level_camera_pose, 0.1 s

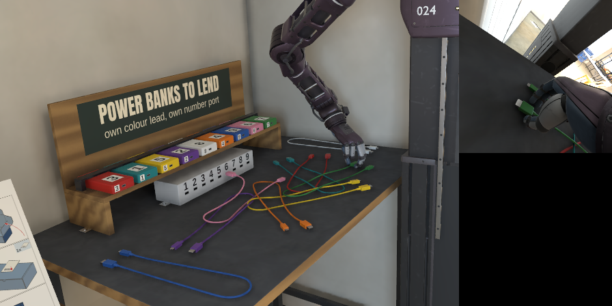R 322 469 1374, 0 100 0, 55 0 -84, 23, tips 13 21 104, 20 57 105, 5 57 105, -8 33 55, -18 33 50. Base. Camera 1322, -2 29 96, 100 9 0
R580617593500600500555500416023t500500500i500500500m500500500r500500500l500500500 B500500500

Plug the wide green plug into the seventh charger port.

R581617594500600500556500417023m500500499
